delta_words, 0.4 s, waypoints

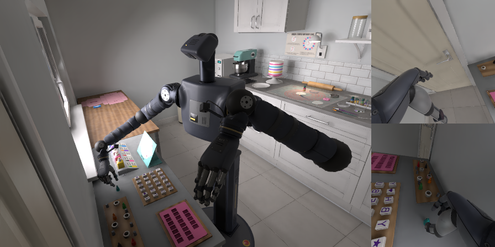R -466 795 930, 36 93 -3, -9 0 -100, 20, tips 15 22 125, 15 71 126, 7 43 74, -10 40 66, -21 39 59. L 44 386 424, 0 100 0, 67 0 74, 96, tips 15 12 123, 21 -106 124, 4 -106 125, -13 -107 122, -28 -104 102. Base. Camera 860, -3 44 90, 100 7 0

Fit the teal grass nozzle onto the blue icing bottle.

R right 10 up 4 near 2 tipaway 2 cw 2 tipleft 21 open 1t500500500i500500500m500500500r500500500l501500499 L right 0 B500500500
